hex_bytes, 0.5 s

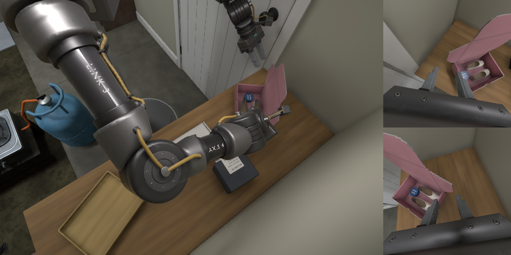R 277 636 308, 53 76 37, 56 2 -83, 41. L 292 626 594, 54 73 -41, -60 -1 -80, 41. Base. Camera 767, 2 91 42, 100 -2 0

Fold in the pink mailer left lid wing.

80F84C8167D983884CA098398038B27607D98989FA800800800
